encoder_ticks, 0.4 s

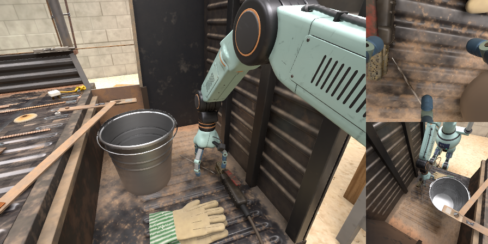R joints 0 54 68 5 52 -73, 582 15 98, -13 7 -99, 35 94 2, 107, tips 0 -65 147, 52 30 147, -52 30 147. Torso joints 21. Camera 59 235 593, 85 -22 -47, -28 -96 -5
2050,2659,2824,2103,2636,1215,107,0,-65,147,52,30,147,-52,30,147,21

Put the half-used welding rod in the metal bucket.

2047,2676,2790,2077,2624,1052,77,0,-53,146,36,21,144,-36,21,144,21
